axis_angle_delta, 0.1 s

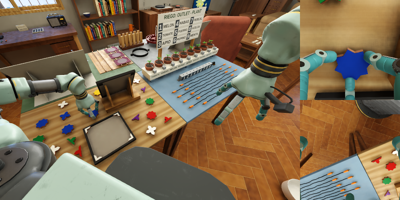R 433 -128 287, 0 0 -100, 0 100 0, 142, tips 0 -82 147, 71 41 147, -71 41 147. L 354 525 17, 0 0 -100, 100 -8 0, 50, tips 0 34 146, 29 -16 146, -28 -17 146. Base. Head 23 47. Camera 98 33 600, 62 26 -74, 39 -92 0

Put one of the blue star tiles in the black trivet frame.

right position: 0.0 0.0 0.0; rotation: 0.72 -0.69 -0.02 0.1
left position: -0.5 -0.9 1.8; rotation: 0.05 -0.14 0.99 2.8; gripper: 3.6; thumb: 0.0 -0.8 -0.2; index: -1.1 0.6 -0.4; middle: 1.0 0.6 -0.3
base: 0.0 0.0 0.0
